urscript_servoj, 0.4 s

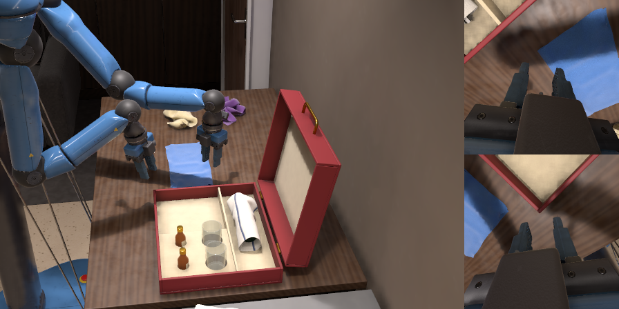R joints -22 -11 127 -1 -105 57, 374 -103 141, 20 6 -98, -57 -81 -16, 34. L joints -24 35 60 -1 -97 -111, 584 -7 106, -3 3 -100, -71 70 4, 37. Torso joints 749. Base. Camera 420 -1666 1172, 12 84 -53, 99 -13 1
servoj([-0.3821, -0.1883, 2.2248, -0.0232, -1.8282, 0.9979]) # right
rq_move(162) # right
servoj([-0.4213, 0.6147, 1.0447, -0.0131, -1.6956, -1.9321]) # left
rq_move(154) # left
set_torso([0.749])
set_base([0.000, 0.000, 0.0000])

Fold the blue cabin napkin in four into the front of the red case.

servoj([-0.3818, -0.1799, 2.2430, -0.0234, -1.8546, 0.9970]) # right
servoj([-0.4212, 0.6142, 1.0689, -0.0132, -1.7195, -1.9324]) # left
set_torso([0.706])
set_base([0.000, 0.000, -0.0002])
